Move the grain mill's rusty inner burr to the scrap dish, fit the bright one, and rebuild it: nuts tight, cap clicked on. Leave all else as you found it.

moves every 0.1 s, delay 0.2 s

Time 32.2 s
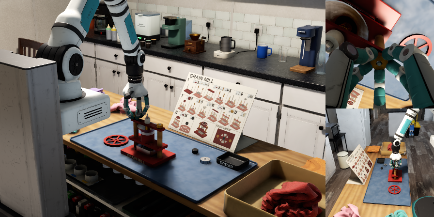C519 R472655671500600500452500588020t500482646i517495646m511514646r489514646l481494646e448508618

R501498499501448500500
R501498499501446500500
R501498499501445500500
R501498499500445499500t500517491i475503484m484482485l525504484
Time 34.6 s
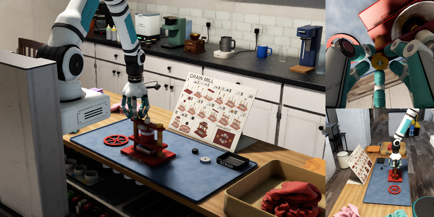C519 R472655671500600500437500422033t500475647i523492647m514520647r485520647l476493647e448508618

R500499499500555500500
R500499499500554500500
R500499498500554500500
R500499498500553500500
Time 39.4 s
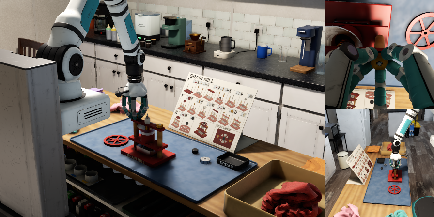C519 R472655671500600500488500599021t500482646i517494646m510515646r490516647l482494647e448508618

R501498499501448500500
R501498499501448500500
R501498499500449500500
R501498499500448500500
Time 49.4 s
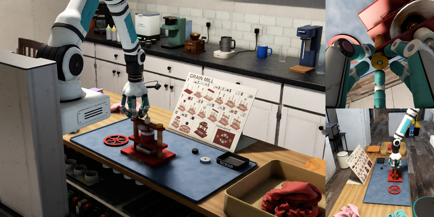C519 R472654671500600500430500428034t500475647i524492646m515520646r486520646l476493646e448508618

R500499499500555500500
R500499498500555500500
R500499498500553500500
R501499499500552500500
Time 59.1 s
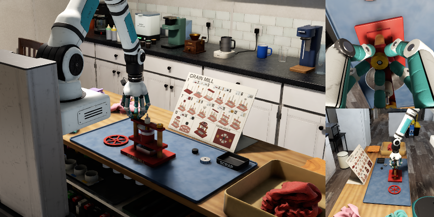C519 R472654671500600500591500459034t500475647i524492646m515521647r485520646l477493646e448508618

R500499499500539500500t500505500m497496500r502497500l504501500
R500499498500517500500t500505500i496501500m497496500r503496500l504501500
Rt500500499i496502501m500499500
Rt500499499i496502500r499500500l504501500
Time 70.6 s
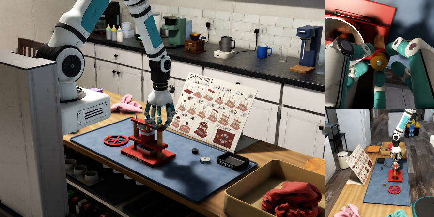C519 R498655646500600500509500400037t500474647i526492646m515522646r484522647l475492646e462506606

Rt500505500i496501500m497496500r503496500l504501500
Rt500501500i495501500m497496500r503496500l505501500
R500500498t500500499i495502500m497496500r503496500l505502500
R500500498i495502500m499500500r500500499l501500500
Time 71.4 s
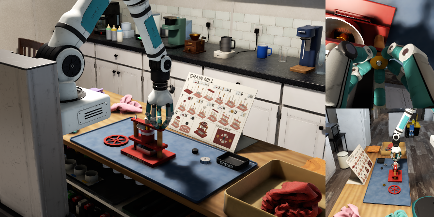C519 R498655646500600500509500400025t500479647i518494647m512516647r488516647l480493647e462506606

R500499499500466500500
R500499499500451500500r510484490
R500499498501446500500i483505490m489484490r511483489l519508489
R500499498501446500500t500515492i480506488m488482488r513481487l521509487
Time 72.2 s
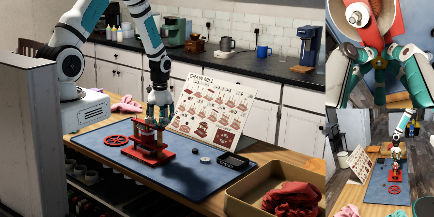C519 R498655646500600500594500465021t500481646i517494646m511515646r490515646l483494646e462506606

R501499498500448500500
R500499498500448500500
R500499498500448500500
R501499498500448500500
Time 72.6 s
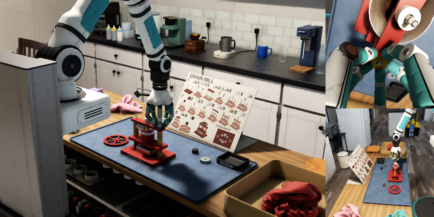C519 R498655646500600500591500540021t500481646i517494646m511515646r490515646l483494646e462506606

R501499498500448500500
R501499498500448500500
R501499498500448500500m487478484l522511485
R501499498500448500500
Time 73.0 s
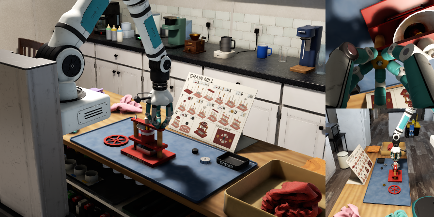C519 R498655646500600500538500593021t500481646i517495646m511515646r490515646l483494646e462506606

R501499498500448500500
R501499499500448500500
R501499499500448500500r512477484l523509485
R501499499500448500500
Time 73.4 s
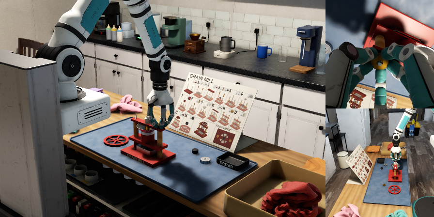C519 R498655646500600500454500589021t500481646i517494646m512514646r491516646l483495646e462506606

R501499499501448500500i477509485m485479484r510476484l524507485
R501499499501447500500
R501499499500445500500
R501499499500445499500
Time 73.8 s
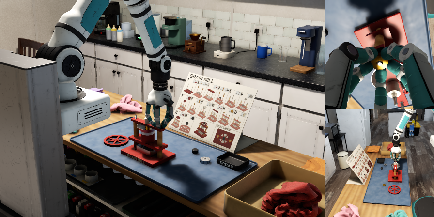C519 R498655646499600500409499541021t500481646i517494646m511515646r491516646l483495646e462506606

R501499499500445499500
R501499499500447500500t500515492i480507488m488481487r511481487l520509487
R501499499500464500500t500506497i491502496m495491496r506492496l509505496
R501499499501485500500t500499500i500499500m501500500r501501500l500501500
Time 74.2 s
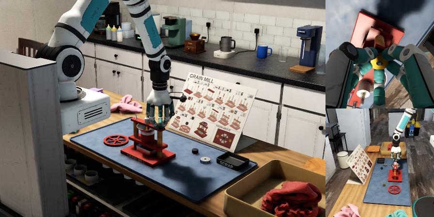C519 R498655646500600499412500453021t500481646i517496646m510515646r488514646l483492646e462506606

Ri500499500l499501500
Ri500499499m501500499r501501499
Rt500499499i500499499r501500499l500501499
Rt500498499i502498499m501501499r500501499l498500499
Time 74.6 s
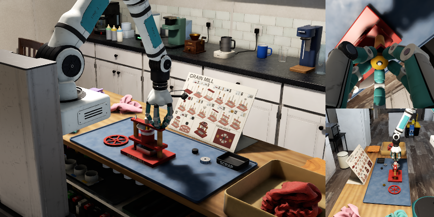C519 R498655646500600500419500442026t500480646i519495646m512518647r488517647l481493647e462506606

Rt500496500i504498500m503502499r498503499l496499499
hold
Ri502499500m502501500
hold
Ri501499501m500501501r499501501l499500501
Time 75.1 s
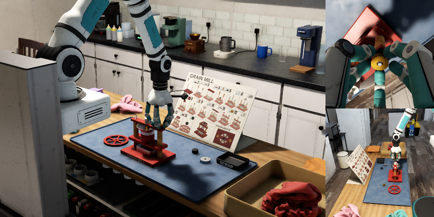C519 R498655646500600500418500442031t500476646i522493646m514519646r487519646l478492646e462506606

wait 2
R500499499500522500500l500501500
R500499499500545500500
R500499499500554500500
R500499498500554500500
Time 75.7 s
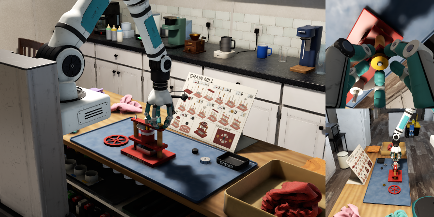C519 R498655646500600500408500461034t500476646i523492647m515520647r485521647l476492647e462506606

R500499498500554500500
R500499499500554500500
R499499499500553500500
R499500499500552500500
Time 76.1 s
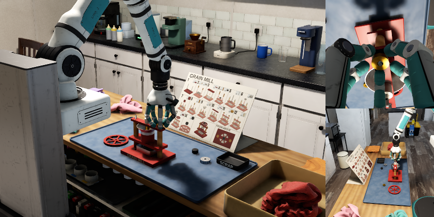C519 R498655646500600500412500548034t500476646i523492647m515520647r485521647l476492647e462506606

R500500499500552500500
R500499499500552500500
R500499499500552500500
R500499498500552500500
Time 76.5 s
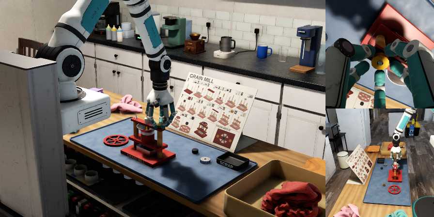C519 R498655646500600500462500592034t500476646i523492647m515520647r485521647l476492647e462506606

R500499498501552500500
R500499499501552500500
R500499499500552500500
R500499499500552500500
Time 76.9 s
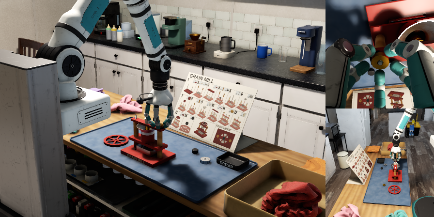C519 R498655646500600500537500593034t500476646i523492647m515520647r485521647l476492647e462506606

R500499499500551500500
R500500498500551500500
R500500498500552500500
R500499499501552500500
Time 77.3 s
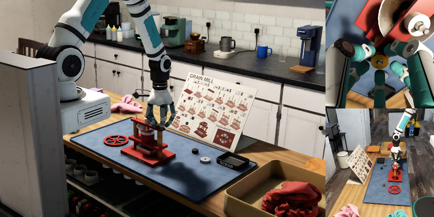C519 R498655646500600500591500542034t500476646i523492647m515520647r485521647l476492647e462506606

R500499499501552500500
R500499499500553500500
R500499499500554500500
R500499499500554500500
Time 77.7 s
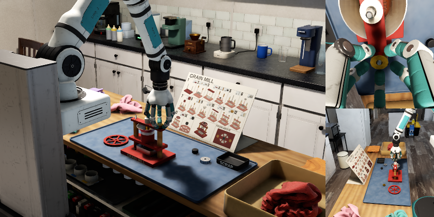C519 R498655646500600500590500457034t500476646i523492647m515520647r485521647l476492647e462506606

R500499498500555500500t500502500i497501500m498498500r502497500l503501500
R500499498500555500500t500504500i495502500m497496500r503495500l505502500
R500499499500546500500i495502500m497496500r503495500l505502500
R500499499500525500500t500504501i495502500m497495500r504495500l506502500
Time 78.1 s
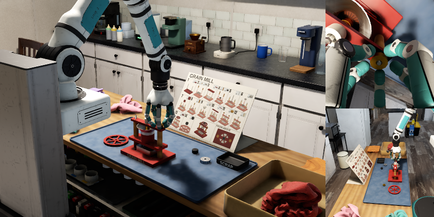C519 R498655646500600500531500405030t500477646i521493647m513519647r487518647l478493647e462506606

Rt500504500i494502499m497495499r501499499l501500499
Rt500500499i499500499m497495500l501499499
R500500499t500506497i491503495m495494496r506491495l510502495
Rt500512494i484505491m491488491r511484491l519505491
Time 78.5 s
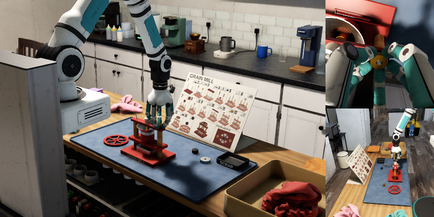C519 R498655646500600499510500400024t500480647i519494648m511515647r488517647l479495647e462506606

Rt500514493i481507489m489485488r513483489l522506488
Ri481506489m489486489l520505489
R500499500m489486490
Ri481505489
Rt500513493i480505488m488485489r513483488l521505488
Rt500515492i478505487m487483487r514481487l523505487
R500499500501499500500t500518490i474506484m485481484r516478484l527506484
R500499500501482500500
R500499500500461500500m484481484r516479483l526506483
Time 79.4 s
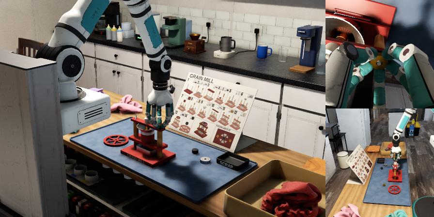C519 R498655646500600499510499400020t500481646i518495647m510514646r489515647l481496647e462506606

R499499500500449499500
R499499499501445500500
R499499499500444500500
R500499499500445500500
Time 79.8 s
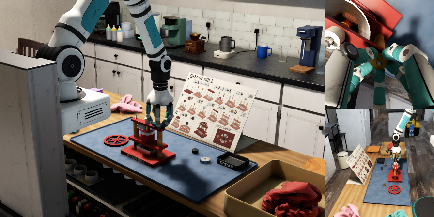C519 R498655646500600499553500415020t500482646i517495647m510514646r489515647l482496647e462506606

R499499499500446500500
R499499499500447500500
R500499499500448500500
R500499499500448500500
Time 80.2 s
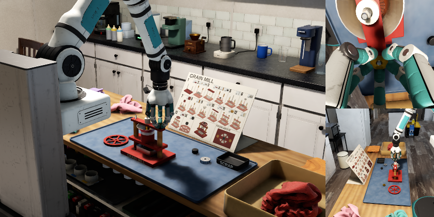C519 R498655646500600500598500480020t500482646i517495647m510514646r489514647l482496647e462506606

R500499499500448500500
R500499498500448500500i474505483l526505483
R500499498500448500500
R500499498500448500500
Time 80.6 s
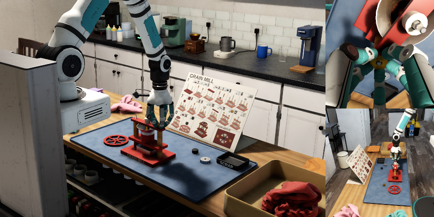C519 R498655646500600500584500554020t500481646i517495647m510514646r489514647l482496647e462506606

R500499498500448501500
R500499498500449501500r517480484
R501499499500449500500
R501499499501448500500
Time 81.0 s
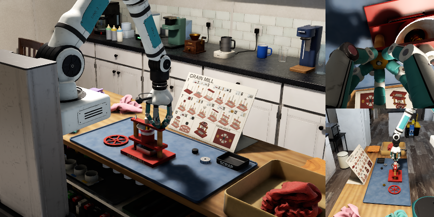C519 R498655646500600500513500599020t500481646i517495647m510514646r489514647l482496647e462506606

R501499499501448500500
R501499499500448500500
R501499499500447500500i473504483m483482484l526504484
R501499499500447500500
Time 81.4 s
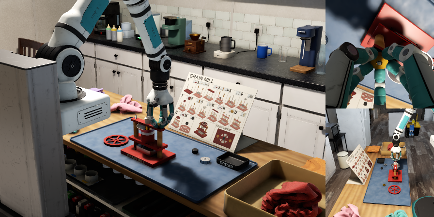C519 R498655646500600500449500586020t500482646i517495647m511514646r490515647l482496647e462506606

R501499499501446500500
R501499499501445500500
R501499499500446500500
R501499500500446499500
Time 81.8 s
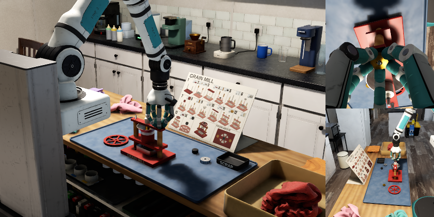C519 R498655646499600500403500525020t500481646i517495647m511514646r490515647l482496647e462506606

R501499500501450500500t500513493i481503489m487487490r512485490l519503490
R501499500501470500500t500504498i494501497m496496497r504495497l506501497
R501499500500489500500t500499500i500499500m500501500r500501500l499500500
hold
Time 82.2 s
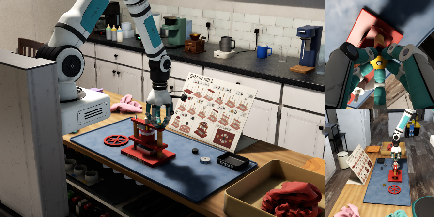C519 R498655646500600500413500450020t500481646i518495647m511514646r490515647l482496647e462506606

Rt500499500i500499500m500500499r500500499
Ri500499499m500500499r500500499l500499499
Rt500497499i502499499m502501499r498502499l497498499
R500499499t500495500i505498499m503504499r497504499l495497499
Rt500496500l496497500
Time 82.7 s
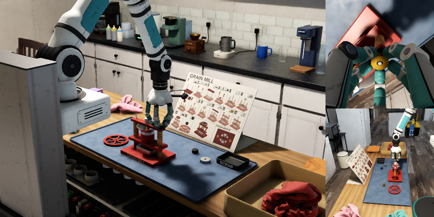C519 R498655646500600500419499442025t500480647i520494647m512516647r488517647l480496647e462506606

Ri503499500m502503500r498502500
Rl500499501
Rm500500501
hold
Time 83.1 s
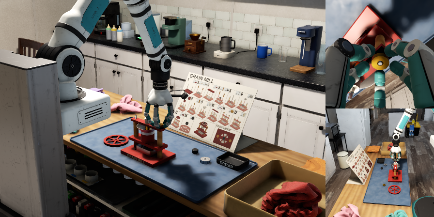C519 R498655646500600500419500442034t500475646i524492646m515520646r485521646l476492647e462506606

hold
R500499499500523500500
R500499499500545500500
R500499499500554500500
R500499498500554500500
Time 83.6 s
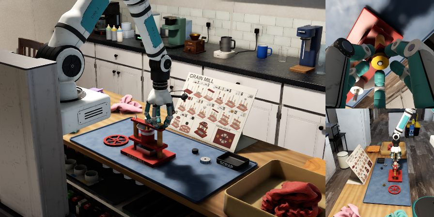C519 R498655646500600500404500471034t500475646i524492646m515520647r485521646l476492647e462506606

R500499498500554500500
R500500499500554500500
R499500499500553500500
R499499499500552500500
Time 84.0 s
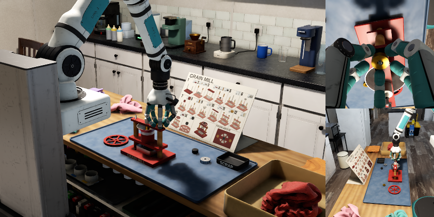C519 R498655646500600500412500548034t500475646i524492646m515520647r485520646l476492647e462506606

R500499499500552500500
R500499499500552500500
R500499499500552500500
R500499498500552500500
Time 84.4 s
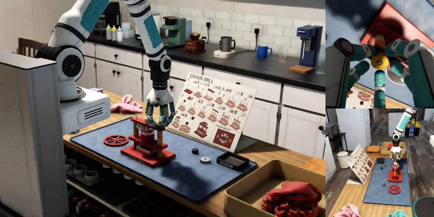C519 R498655646500600500471500596034t500475646i524492646m515520647r485520646l476492647e462506606

R500499498500552500500
R500499499500552500500
R500499499500552500500
R500500499500552500500
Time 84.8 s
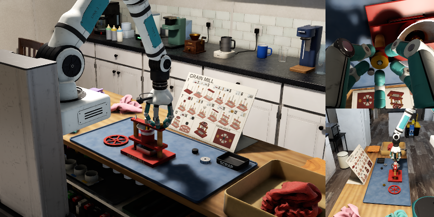C519 R498655646500600500537500593034t500475646i524492646m515520647r485520646l476492647e462506606

R500500499500552500500
R500499499500551500500
R500499498500551500500
R500499498501552500500
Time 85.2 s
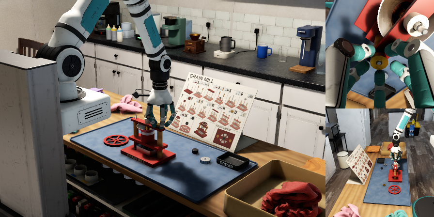C519 R498655646500600500591500541034t500475646i524492646m515520647r485520646l476492647e462506606

R500499498501553500500
R500499499500553500500
R500499499500554500500
R500499499500554500500
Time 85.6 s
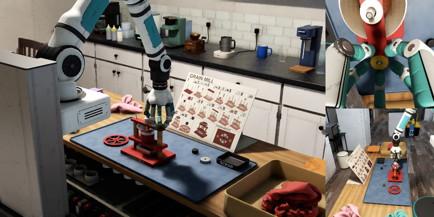C519 R498655646500600500590500457034t500475646i524492646m515520647r485520646l476492647e462506606

R500499499500554500500t500502501i498500501m498498500r501499501l503501500
R500499499500554500500t500504501i496501501m497496500r502497501l506502500
R500500499500546500500t500505500i495501500m497496500r503496500
R500500498500526500500t500506500i494502500m497496500r504495500l506502500
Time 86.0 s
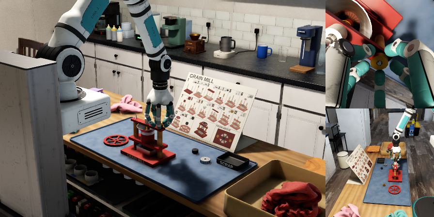C519 R498655646500600500541500409033t500476647i524492647m514519647r485520647l477493647e462506606

Rt500506500i494502500m496496500r504495500
R500499499t500501499i494502499m499499499r500499499l501500499
Rt500505497i495502497m497496497r503495497l507502497
R500500499500491500500t500512494i487504492m491488492r509487492l516505491
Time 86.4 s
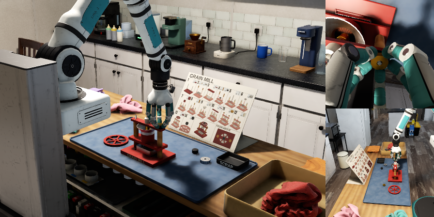C519 R498655646500600500509500400024t500481648i518494648m512516648r488517648l481494648e462506606

R500499499500471500500t500518491i479507486m486481486r514479486l525508485
R500499498500454500500t500519489i476508483m484478483r516477483l527509482
R500498498501447500500t500519489i476508484m485478484
R500498498501445500500i477508485
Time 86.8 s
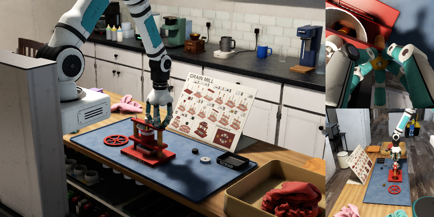C519 R498655646500600499545500411021t500482647i516494646m510515646r489516647l482495647e462506606

R500498498500445500500m486479484
R500498499500446500500
R500498499500447500500
R500498498500448500500r513477484
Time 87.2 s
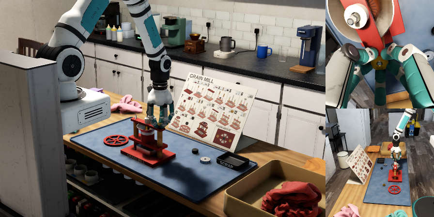C519 R498655646500600500592500462021t500482647i516494646m510515646r490516647l482495647e462506606

R501498498501448500500
R501498499501448500500
R501498499500448500500
R501498499500448500500
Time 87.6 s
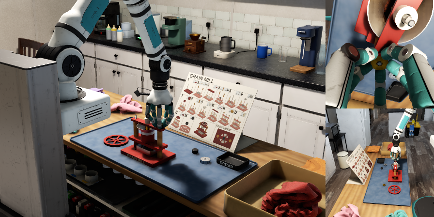C519 R498655646500600500589500546021t500482647i516494646m510515646r490516647l482495647e462506606

R501498499501448500500
R501498499501448500500
R501498499500448500500
R501498499500448499500
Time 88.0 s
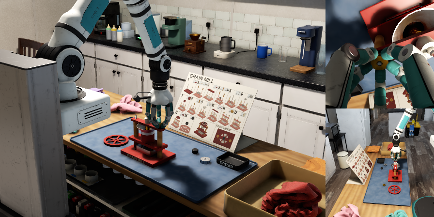C519 R498655646500600500532500595021t500482647i516494646m510515646r490516647l482495647e462506606

R501498499501448500500
R501498500501448500500
R501498500500448500500i478510485m486479484r512476484
R501498500500448500500
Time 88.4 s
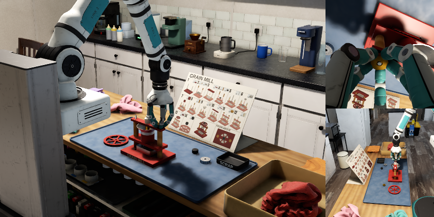C519 R498655646500600500466500594021t500482647i516494646m510515646r490516647l482495647e462506606

R501498500500448500500
R500498500501447500500
R500498500501445500500
R500498500500445500500
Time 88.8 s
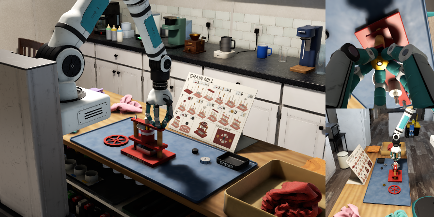C519 R498655646500600500410500544021t500482647i517495646m510515646r489516647l482494647e462506606

R500498500500445500500
R500498500500446500500t500518489i478508486m487479485r513478484l526509483
R500498500501460500500t500509496i489504494m494489494r506488494l513504493
R500498500501481500500t500499500i500501500m499500500r500499500l501500500
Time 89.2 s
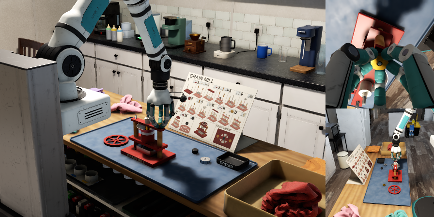C519 R498655646500600500410499456021t500482647i516495646m510515646r489516647l482495647e462506606

Ri501500500m500501500r499500500l499500500
hold
R499499499t500500499i500500499m500500499r500500499l499500499
Rt500499499i500500499m500500499r499500499
Rt500495500i504498499m502503499r497503499l495498500
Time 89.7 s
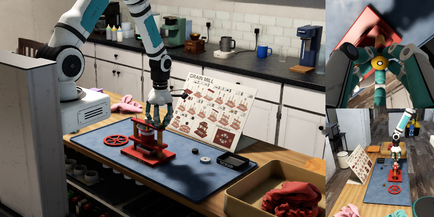C519 R498655646500600500419500442026t500480647i519494647m512517647r488518647l481494647e462506606

Rt500494500i505498499m503504499r496504499l495498500
Rt500496500r497503500
Rt500499500i502499501m501501501r499500501l499499500
Rm500500501
Rr501499500
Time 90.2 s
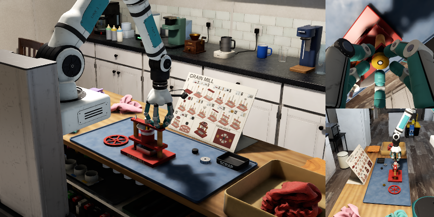C519 R498654646500600500418500442036t500474647i524492646m515521646r485521647l476492647e462505606

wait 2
R500499499500522500500
R500499499500544500500
R500499499500554500500
R500500498500555500500
